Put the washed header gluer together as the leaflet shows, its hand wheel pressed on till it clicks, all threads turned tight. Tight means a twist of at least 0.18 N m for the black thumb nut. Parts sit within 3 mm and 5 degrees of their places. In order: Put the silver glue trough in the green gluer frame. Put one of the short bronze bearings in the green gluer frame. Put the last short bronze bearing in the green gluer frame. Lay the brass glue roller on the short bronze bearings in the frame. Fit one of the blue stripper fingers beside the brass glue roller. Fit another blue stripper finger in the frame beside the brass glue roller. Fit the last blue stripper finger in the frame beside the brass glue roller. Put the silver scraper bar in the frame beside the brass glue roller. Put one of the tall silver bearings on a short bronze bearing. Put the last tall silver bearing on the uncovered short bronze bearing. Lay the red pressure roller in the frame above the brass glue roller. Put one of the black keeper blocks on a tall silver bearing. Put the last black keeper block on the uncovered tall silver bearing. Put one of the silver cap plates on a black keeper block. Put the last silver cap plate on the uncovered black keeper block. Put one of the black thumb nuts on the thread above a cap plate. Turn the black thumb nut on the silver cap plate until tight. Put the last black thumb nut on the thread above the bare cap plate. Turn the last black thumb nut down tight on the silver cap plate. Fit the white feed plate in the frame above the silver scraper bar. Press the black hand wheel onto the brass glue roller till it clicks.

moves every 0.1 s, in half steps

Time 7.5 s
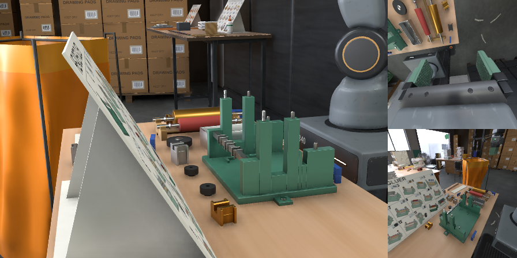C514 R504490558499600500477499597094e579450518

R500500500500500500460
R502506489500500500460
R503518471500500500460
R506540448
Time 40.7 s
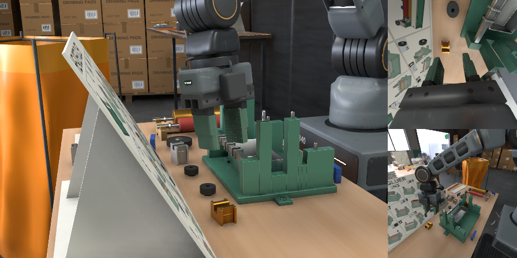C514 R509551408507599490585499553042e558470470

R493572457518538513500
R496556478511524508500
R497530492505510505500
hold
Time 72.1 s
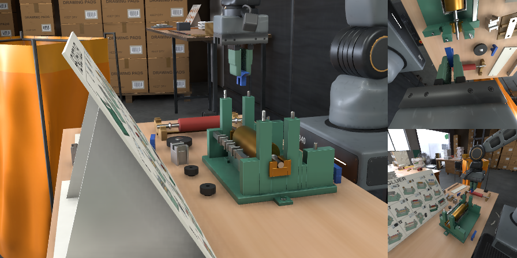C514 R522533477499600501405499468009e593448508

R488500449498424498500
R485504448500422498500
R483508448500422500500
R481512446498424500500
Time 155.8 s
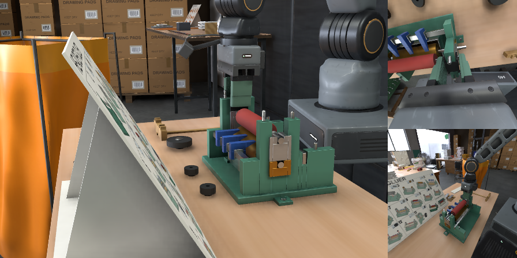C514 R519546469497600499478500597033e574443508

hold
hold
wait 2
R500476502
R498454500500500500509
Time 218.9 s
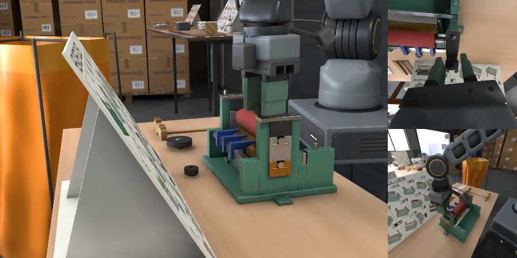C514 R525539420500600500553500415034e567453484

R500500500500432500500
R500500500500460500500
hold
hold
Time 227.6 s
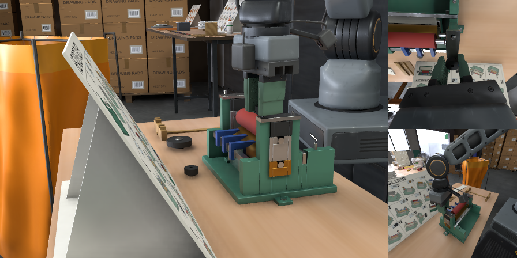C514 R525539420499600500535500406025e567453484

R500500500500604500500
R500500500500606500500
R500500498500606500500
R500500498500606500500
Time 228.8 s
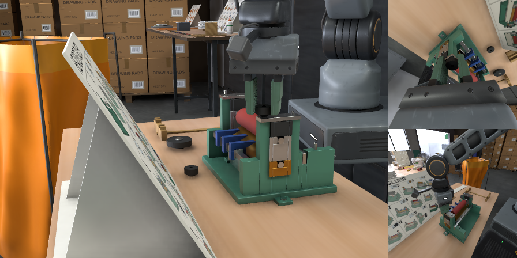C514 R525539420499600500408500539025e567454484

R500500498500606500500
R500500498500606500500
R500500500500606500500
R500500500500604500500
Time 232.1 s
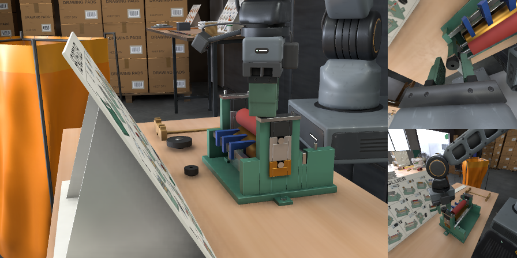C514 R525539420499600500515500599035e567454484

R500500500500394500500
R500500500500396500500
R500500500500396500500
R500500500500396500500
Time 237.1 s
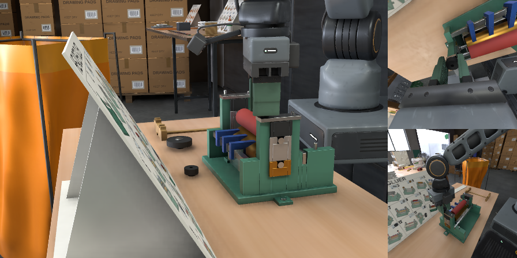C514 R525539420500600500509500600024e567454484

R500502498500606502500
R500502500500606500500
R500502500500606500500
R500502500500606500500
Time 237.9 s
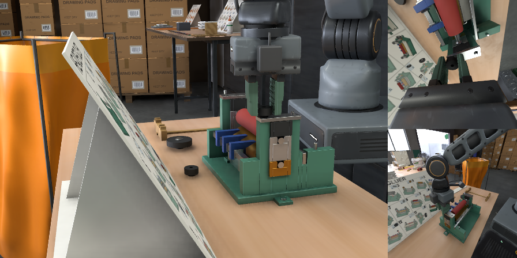C514 R525539420500600500600500494024e567454484

R500502500500570500500
R500502500500540500500
hold
hold
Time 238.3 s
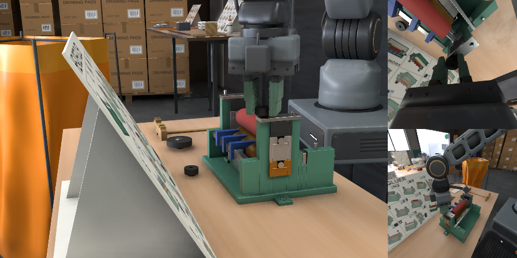C514 R525539420500600499592500461024e567454484

hold
R500502500500496500510
R500502500500490500500
R500502500500470500500
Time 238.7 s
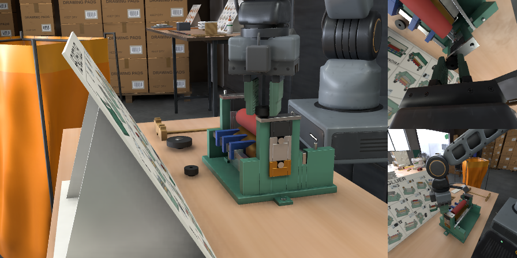C514 R525539420500600499594500466024e567454484

R500502500500444500500
R500502500500418500500
R500500500500400500500
R500498500500392500500
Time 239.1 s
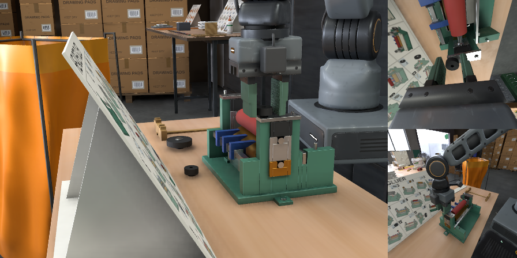C514 R525540420500600500596500527034e567454484

R500498500500392500500
R500500500500392500500
R500500500500392500500
R500500500500392500500
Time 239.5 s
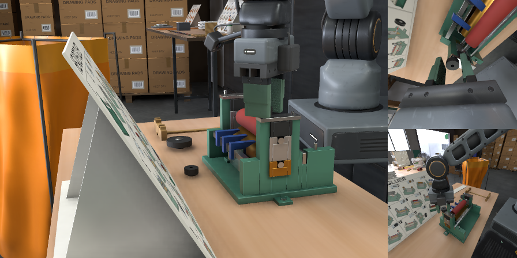C514 R525540420499600500548500588034e567454484

R500500500500392500500
R500500500500392500500
R500500500500392498500
R500500502500392498500
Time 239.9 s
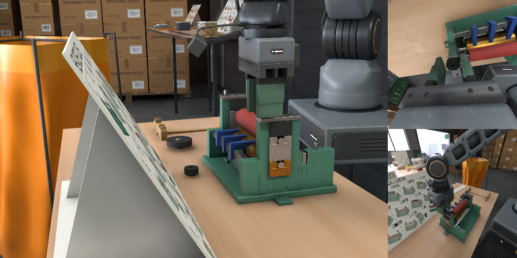C514 R525540420500600500471500596034e567454484

R500500502500392500500
R500500500500392500500
R500500500500390500500
R500500500500392500500
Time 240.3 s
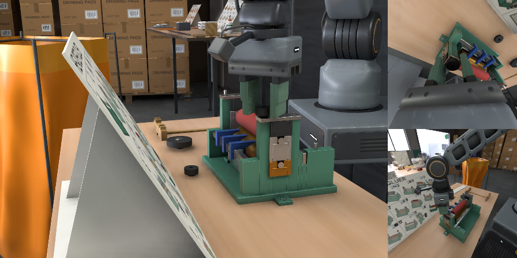C514 R525540420500600500411500546034e567454484

R500500500500392500500
R500500500500392500500
R500500500500392500500
R500498500500392500500
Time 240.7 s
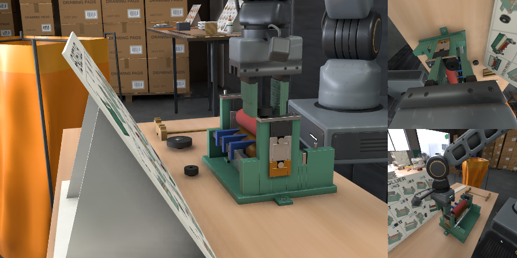C514 R525540420499600500405499469034e567454484

R500500500500392500500
R500500500500392500500
R500500500500392500500
R500500500500392500500
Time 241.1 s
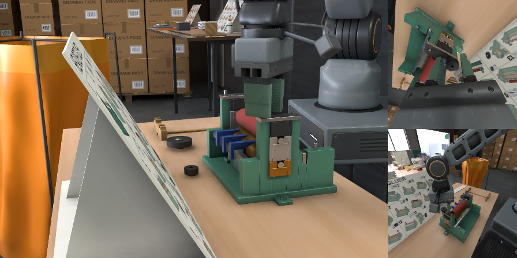C514 R525540420499600500455499411034e567454484

R500500500500394500480
R500500500500410500500
R500500502500430500500
R500500502500460500500
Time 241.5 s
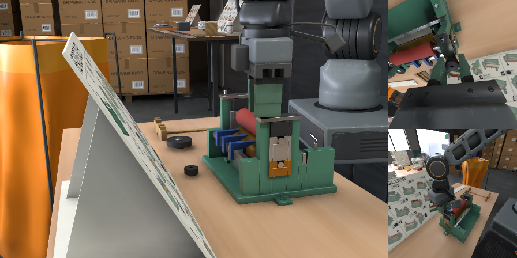C514 R525540420499600500513500401026e567454484

hold
hold
hold
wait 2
R500500498500526500500
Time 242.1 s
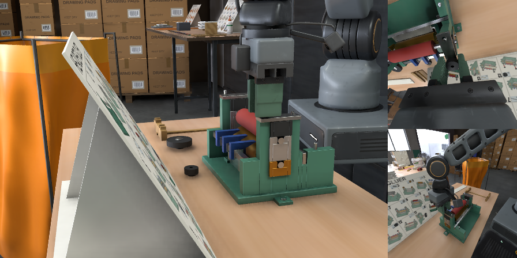C514 R525540420499600500515500401025e567454484

R500500498500556500500
R500500498500582500500
R498500498500598500500
R498500500500606500500
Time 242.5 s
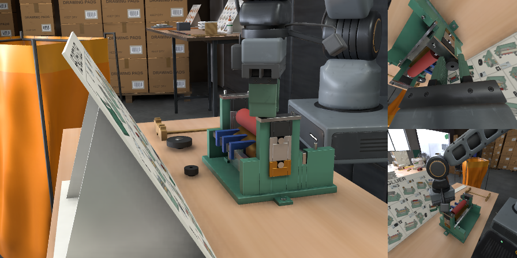C514 R525540420500600500462500407025e567454484

R498500500500610500500
R500500500500610500500
R500500500500608502500
R500500500500608502500
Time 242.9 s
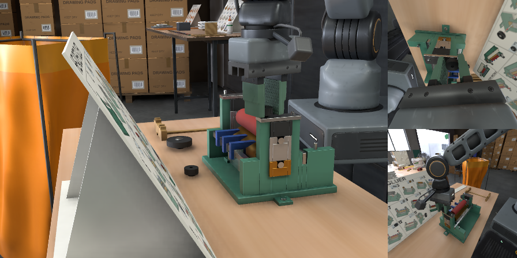C514 R525540420500600500408500462025e567454484

R500500500500610500500
R500500500500610500500
R500500500500608500500
R500500500500608500500
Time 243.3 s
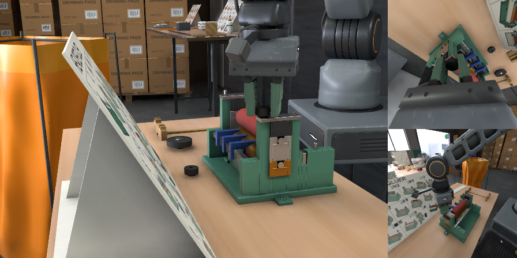C514 R525540420500600500408500540025e567454484

R500500500500608500500
R500500500500610502500
R502500500500606502500
R502500500500590500500
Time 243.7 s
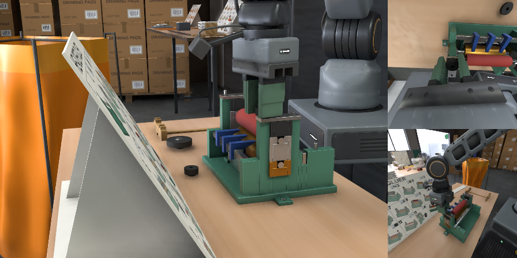C514 R525540420499600499464500593025e567454484

R502500500500572500500
R502500500500552500500
R502500500500540500500
R502500500500542500500
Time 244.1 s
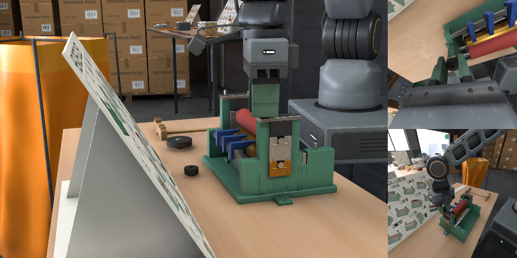C514 R525540420499600499505501600025e567454484

R502500500500548500500
R502500500500552500500
R502500500500552500500
R502500498500552500500
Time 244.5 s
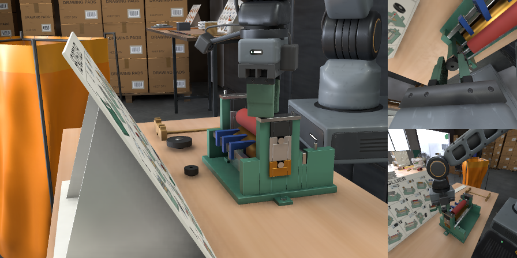C514 R525540420499600499541501591025e567454484

R502500498500554500500
R502500498500554500500
R502500498500554500500
R502500498500552500500
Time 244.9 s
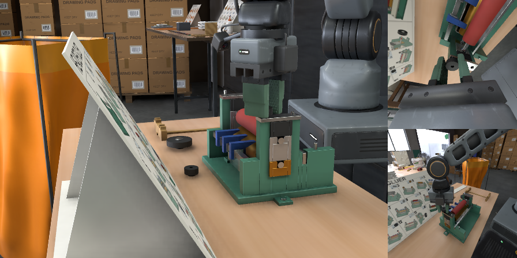C514 R525540420499600500573501568025e567454484

R502500498500552500500
R502500498500552500500
R502500498500554500500
R502500498500554500500
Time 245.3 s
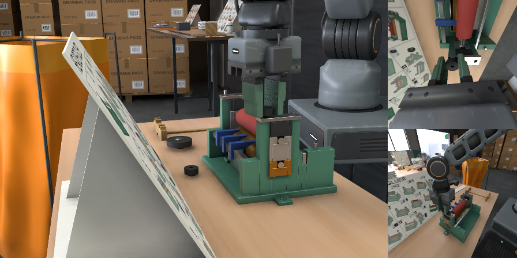C514 R525540420500600500594501535025e567454484

R502500498500552500500
R502500498500552500500
R502500498500552500500
R502500498500554500500
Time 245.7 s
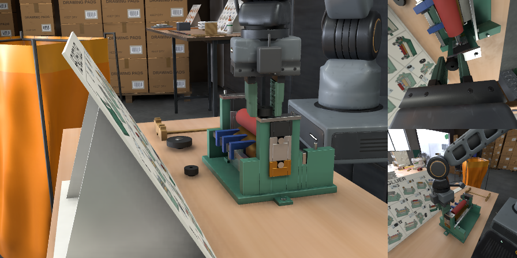C514 R525540420500600500600500497025e567454484

R500500498500550500500
R500500498500536500500
R500500500500494500500
hold
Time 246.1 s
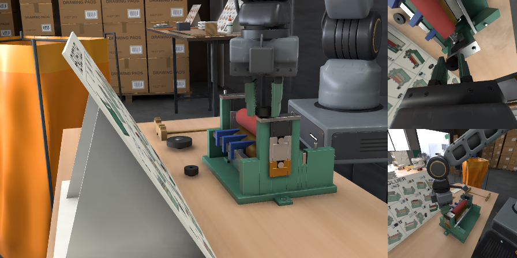C514 R525540420500600500597500477025e567454484

hold
hold
hold
R500500500500510500500
R500500500500522500500
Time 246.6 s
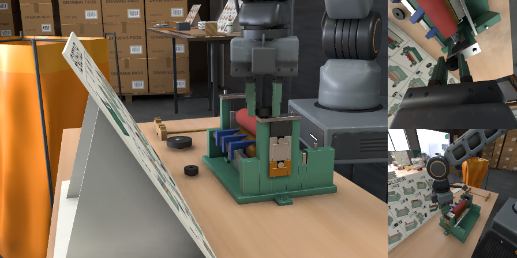C514 R525540420500600500598500479025e567454484

R500500500500530500500
R500500500500528500500
R500500500500518500500
hold
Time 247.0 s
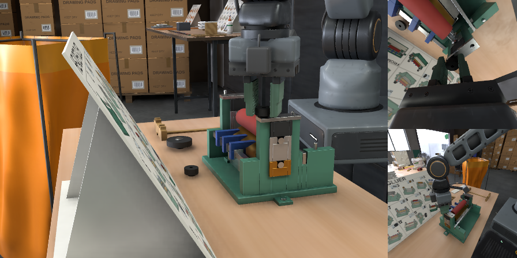C514 R525540420500600500593500463025e567454484

hold
R500500500500502500510
R500500500500502500509
hold
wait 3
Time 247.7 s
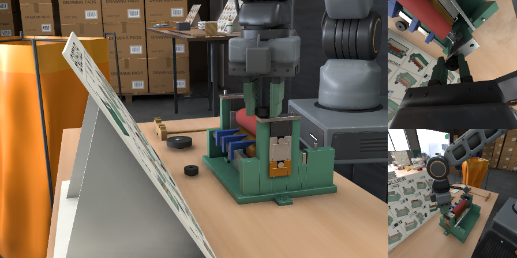C514 R525540420500600500593500462030e567454484

hold
hold
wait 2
R500480500500500500510
R498464502
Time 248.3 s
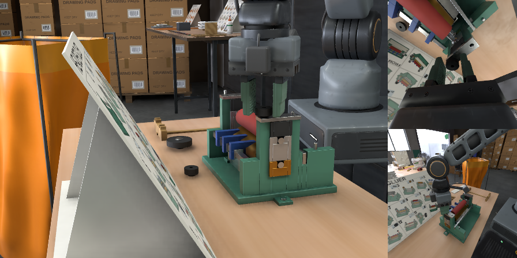C514 R525539420500600500592500462034e567453484

R488464514500492498500
R472478529499482496500
R451496550497466492500
R436514567496452490500
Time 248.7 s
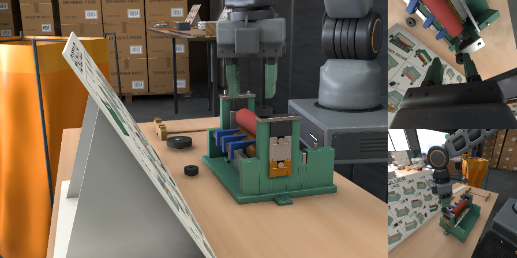C514 R519534426502600499597497474044e566452488

R429534576498442488500
R429550576500438486500
R435566571502448488500
R441580562503464491500
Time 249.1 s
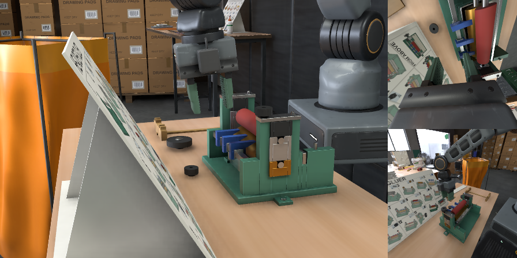C514 R504544441512599501598488515044e555456490

R455590548502482498500
R469590531500494500500
R484572517
R495550507
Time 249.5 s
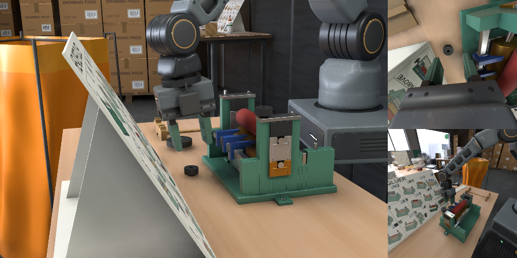C514 R497561449514599503596486523044e546463488

R500526502
R500508500
hold
R500500500
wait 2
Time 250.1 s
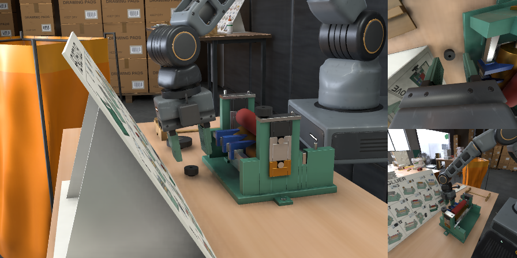C514 R497565449513599503596487523044e545465487

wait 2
R498510500
R498522500498500500500
R498530498498502500500
R498530498
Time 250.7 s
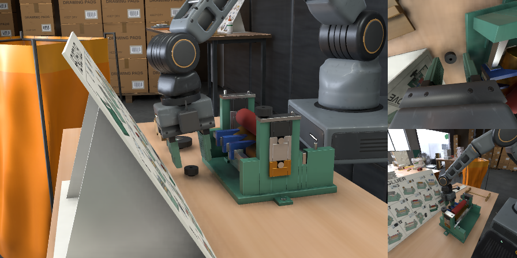C514 R497569449513599502597487522044e544467486

R500526500
R500518500
R500508500
hold
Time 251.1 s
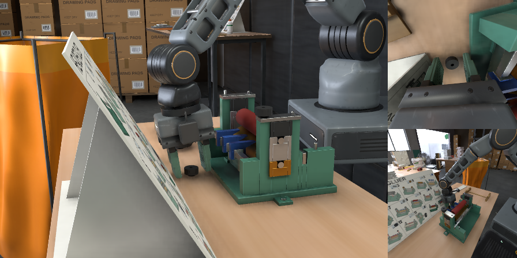C514 R496573448513599502597487522044e542469485

hold
R500500502500500500470
hold
hold
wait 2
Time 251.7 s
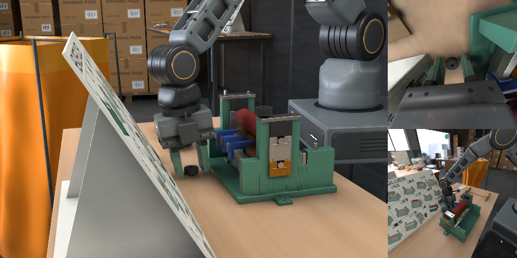C514 R497573449513599502597487522032e542469485

hold
hold
hold
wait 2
R500478500500492500500
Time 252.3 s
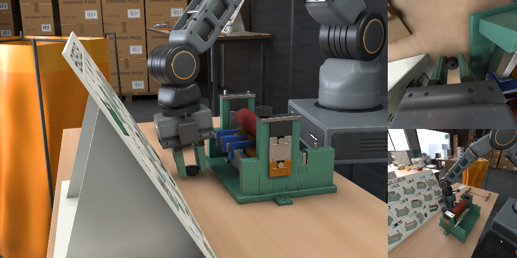C514 R497573449513599502597487522026e542469485

R500456500500480502500
R500442502498454502500
R503444506498432502500
R506446509498422502500
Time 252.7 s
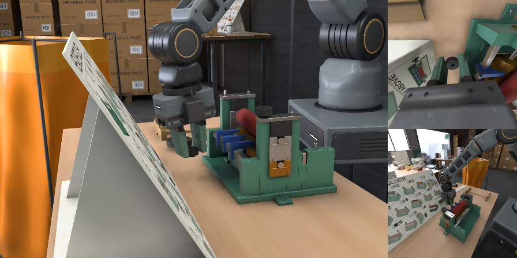C514 R497562449510599505585489551026e547463488

R508450509498420502500
R508454511498418502500
R508460511498420502500
R510462513496420501500
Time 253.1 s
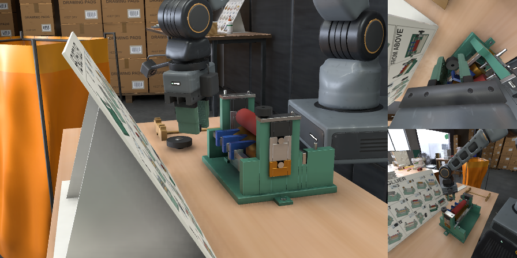C514 R498553451504600508543491590026e553457491

R512462514496418501500
R513464516496418501500
R515466516496420501500
R517468516498420498500
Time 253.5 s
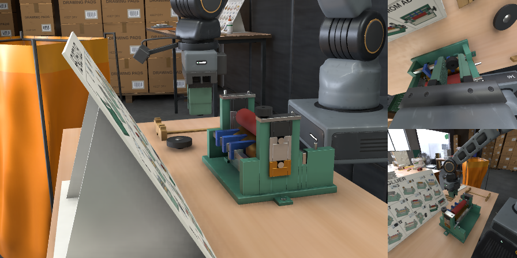C514 R501545455499600506485494599026e559451496

R517468517498420498500
R519468519498418498500
R522470523497418496500
R524470524497418496500
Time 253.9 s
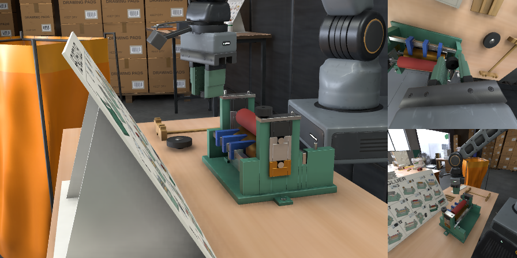C514 R505538459497600503432496573026e565447502

R527472526497420496500
R531474531497420496500
R534480533499424496500
R527498528499442496500
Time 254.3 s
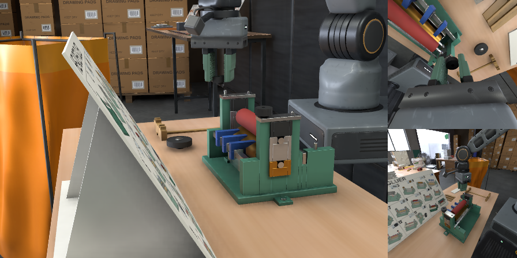C514 R512533465498600500403499524026e573443508

R517514517500464498500
R507514507500482500500
hold
R500500500
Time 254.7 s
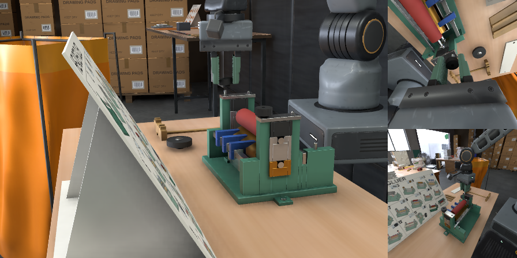C514 R514535467499600500400499507026e574443509

hold
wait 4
R500502500500500502500
R500502500502500510500
R498502500503500516500
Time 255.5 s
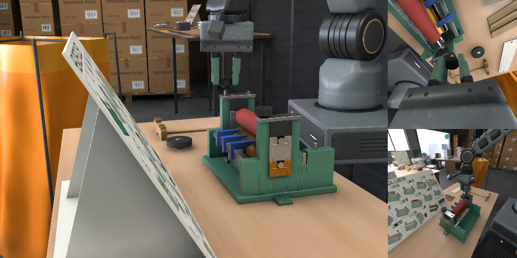C514 R514535467494600500400494507026e575442509

R498504500503500518500
R498506500500500514500
R500506500
R500506502
